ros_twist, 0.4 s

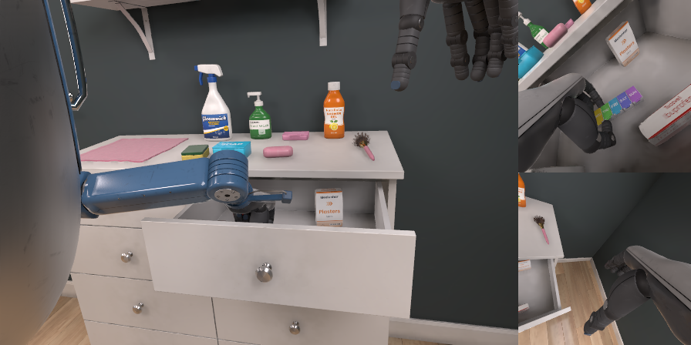R 674 36 410, 0 0 -100, 100 0 0, 136, tips 21 -15 175, 30 148 177, 6 149 178, -18 150 173, -40 147 146. L 541 370 0, 4 4 -100, -71 -70 -6, 18, tips 24 -39 154, 25 -91 156, 9 -64 89, -14 -60 80, -31 -60 73. Camera 167 -298 454, 47 83 -32, 86 -51 -7

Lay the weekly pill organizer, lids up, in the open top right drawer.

right_twist: {linear: {x: -0.001, y: -0.001, z: 0.001}, angular: {x: 0.00, y: 0.00, z: 0.00}}
right_gripper: {position: 0.136}
right_thumb: {thumb_x: 0.000, thumb_y: 0.000, thumb_z: 0.000}
right_index: {index_x: 0.000, index_y: 0.000, index_z: 0.000}
right_middle: {middle_x: 0.000, middle_y: 0.000, middle_z: 0.000}
right_ring: {ring_x: 0.000, ring_y: 0.000, ring_z: 0.000}
right_little: {little_x: 0.000, little_y: 0.000, little_z: 0.000}
left_twist: {linear: {x: -0.001, y: 0.000, z: -0.015}, angular: {x: 0.00, y: 0.00, z: 0.00}}
left_gripper: {position: 0.003}
left_thumb: {thumb_x: 0.002, thumb_y: -0.001, thumb_z: 0.001}
left_index: {index_x: 0.000, index_y: 0.000, index_z: 0.000}
left_middle: {middle_x: 0.000, middle_y: 0.000, middle_z: 0.000}
left_ring: {ring_x: 0.000, ring_y: 0.000, ring_z: 0.000}
left_little: {little_x: 0.000, little_y: 0.000, little_z: 0.000}
